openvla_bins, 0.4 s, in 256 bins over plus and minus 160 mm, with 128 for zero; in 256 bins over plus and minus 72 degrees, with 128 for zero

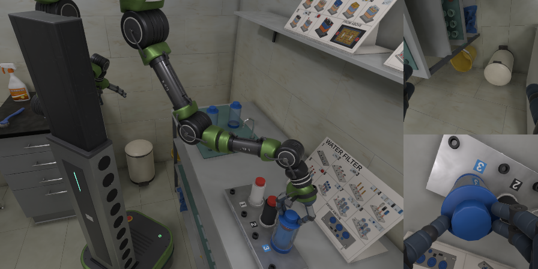R 304 273 835, -6 82 57, -73 -42 54, 48, tips 0 -33 145, 12 32 146, -12 32 146. L -516 -207 1430, 31 60 74, -94 32 13, 126, tips 0 75 145, 12 -74 147, -12 -74 147. Base. Camera 883, 4 -83 -56

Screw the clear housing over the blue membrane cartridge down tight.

128 128 128 128 129 128 48 128 134 128 128 122 128 128 122 128 128 128 128 128 128 128 255 128 128 128 128 128 128 128 128 128 128 128 128
